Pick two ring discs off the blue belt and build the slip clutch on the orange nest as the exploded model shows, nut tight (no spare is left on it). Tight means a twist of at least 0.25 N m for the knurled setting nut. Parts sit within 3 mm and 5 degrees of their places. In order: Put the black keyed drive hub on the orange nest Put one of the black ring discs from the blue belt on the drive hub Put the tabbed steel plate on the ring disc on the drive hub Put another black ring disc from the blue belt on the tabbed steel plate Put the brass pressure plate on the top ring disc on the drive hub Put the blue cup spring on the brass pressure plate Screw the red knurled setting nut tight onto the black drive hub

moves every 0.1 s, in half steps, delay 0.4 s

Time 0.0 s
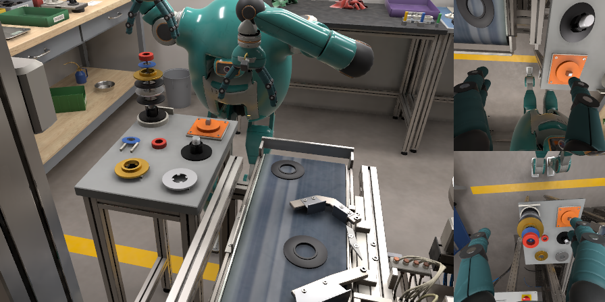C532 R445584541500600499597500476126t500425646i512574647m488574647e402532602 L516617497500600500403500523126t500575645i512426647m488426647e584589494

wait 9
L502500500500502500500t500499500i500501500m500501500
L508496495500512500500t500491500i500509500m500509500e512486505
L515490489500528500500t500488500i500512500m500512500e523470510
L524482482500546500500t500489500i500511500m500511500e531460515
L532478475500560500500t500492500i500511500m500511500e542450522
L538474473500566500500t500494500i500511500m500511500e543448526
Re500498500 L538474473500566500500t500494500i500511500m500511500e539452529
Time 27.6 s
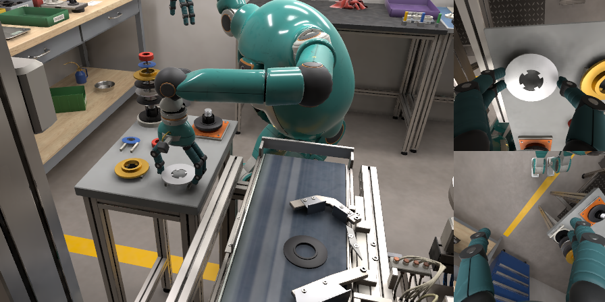C532 R461584589499600500548500412126t500425646i512574647m488574647e477532662 L473640443501600500406501534081t500553645i512455647m488455647e547584444

L521494603500520500500e502488502
L522500607500518500500e492494503
L520500607502518500500e480492506
L519498605502518498500
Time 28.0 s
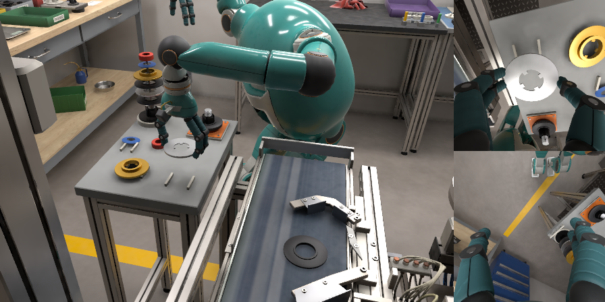C532 R461584589499600500548500412126t500425646i512574647m488574647e477532662 L476628456501600499412501548081t500553645i512455647m488455647e548579445

L521498605500518498500
L521500603500520500500
L519498601502520500500
L519500597502516498500
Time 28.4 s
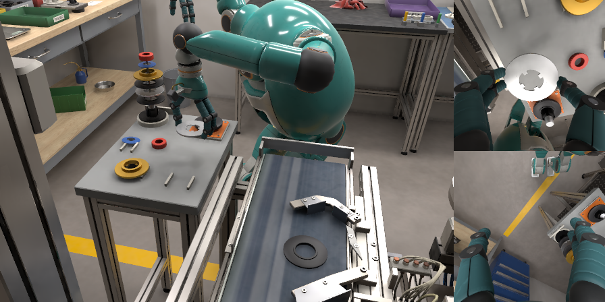C532 R461583589499600499548500412126t500425646i512574647m488574647e477531662 L481628479501600498420501560081t500553645i512455647m488455647e545577446

L515498573502512500500
L510498545502508500500
L506500522
L501500506500502500500
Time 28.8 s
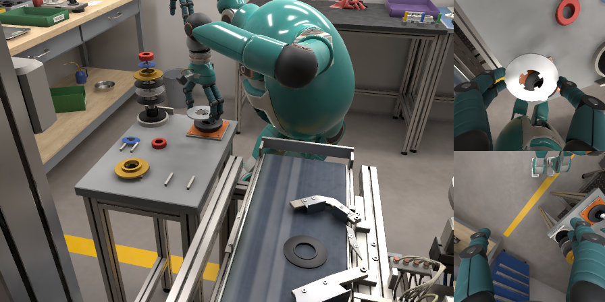C532 R461584589499600500548500412126t500425646i512574647m488574647e477532662 L485628502501600498430502571081t500553645i512455647m488455647e534577450

hold
hold
L500498500
hold
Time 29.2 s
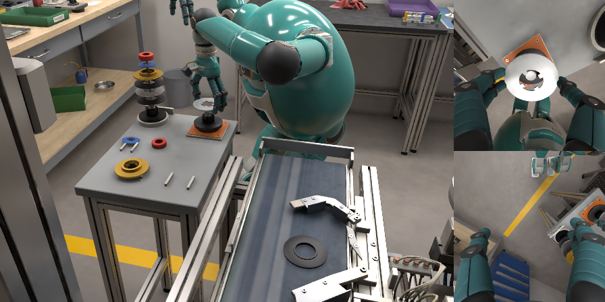C532 R461584589499600500548500412126t500425646i512574647m488574647e477532662 L487628511501600498433502574081t500553645i512455647m488455647e530577451

hold
L500512500
L500526500500500498500
L502534500
L502534498e498512500
L502528500e502506498
